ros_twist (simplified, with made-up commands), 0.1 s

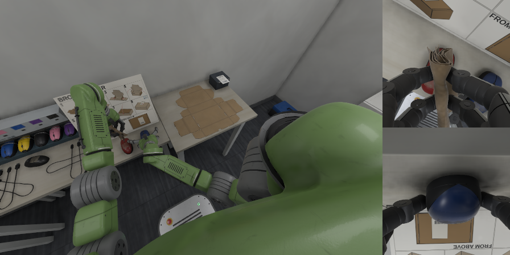R 567 21 811, 82 4 -57, -5 100 0, 50, tips 18 -26 144, 18 40 148, -18 94 135, -18 -71 146. L 597 135 917, 9 4 -99, 45 -89 1, 2, tips 19 1 147, 18 -16 146, -18 -12 147, -18 6 147. Base. Camera 96 -33 1490, 49 -26 -83, -46 -89 0

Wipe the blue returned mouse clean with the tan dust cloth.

right_twist: {linear: {x: 0.000, y: 0.000, z: 0.000}, angular: {x: 0.01, y: 0.01, z: 0.22}}
right_gripper: {position: 0.035}
right_thumb: {thumb_x: 0.000, thumb_y: 0.000, thumb_z: 0.000}
right_index: {index_x: 0.000, index_y: 0.000, index_z: 0.000}
right_middle: {middle_x: 0.000, middle_y: 0.000, middle_z: 0.000}
right_ring: {ring_x: 0.000, ring_y: 0.000, ring_z: 0.000}
left_twist: {linear: {x: 0.000, y: 0.000, z: 0.000}, angular: {x: 0.00, y: 0.00, z: 0.00}}
left_gripper: {position: 0.000}
left_thumb: {thumb_x: 0.000, thumb_y: 0.000, thumb_z: 0.000}
left_index: {index_x: 0.000, index_y: 0.000, index_z: 0.000}
left_middle: {middle_x: 0.000, middle_y: 0.000, middle_z: 0.000}
left_ring: {ring_x: 0.000, ring_y: 0.000, ring_z: 0.000}
cmd_vel: {linear: {x: 0.000, y: 0.000}, angular: {z: 0.00}}
